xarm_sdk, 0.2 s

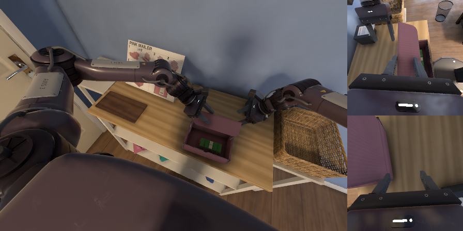R 600 -114 136, 1 45 -89, 100 -3 -1, 77. L 482 25 220, 12 -71 -69, -98 3 -21, 41. Base. Camera 123 30 699, 51 24 -82, 42 -91 0
right.set_servo_cartesian([599.6, -114.0, 136.1, -179.7, -27.0, 88.3])
right.set_gripper_position(593)
left.set_servo_cartesian([481.8, 24.9, 220.0, -163.4, -43.9, -103.4])
left.set_gripper_position(314)
base.move(0.0, 0.0, 0.0)

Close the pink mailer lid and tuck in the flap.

right.set_servo_cartesian([604.1, -56.7, 103.6, -180.1, -21.6, 88.0])
right.set_gripper_position(848)
left.set_servo_cartesian([474.9, 26.4, 217.1, -160.0, -43.1, -106.2])
left.set_gripper_position(311)
base.move(-0.1, 0.0, 0.0)
